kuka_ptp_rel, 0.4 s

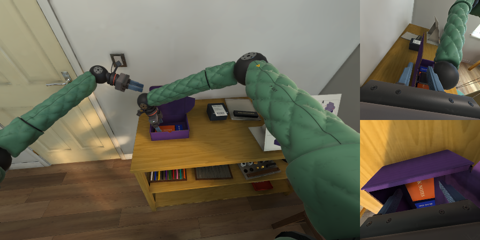R joints 93 13 -116 90 89 -82 -11, 762 38 844, -1 -29 -96, 100 -3 0, 95. L joints 61 43 -55 92 124 -64 122, 847 124 1078, -4 -92 -40, -100 3 3, 36. Torso joints 698. Camera 149 -6 1462, 73 -9 -68, -12 -99 0

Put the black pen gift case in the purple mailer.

R: PTP_REL {A1 4.52, A2 4.41, A3 0.96, A4 4.58, A5 2.75, A6 -2.15, A7 -1.48}
R: GRIP(88.8)
L: PTP_REL {A1 0.14, A2 -0.02, A3 0.02, A4 -0.04, A5 0.04, A6 -0.08, A7 0.12}
SET_torso({t1 -2.2})
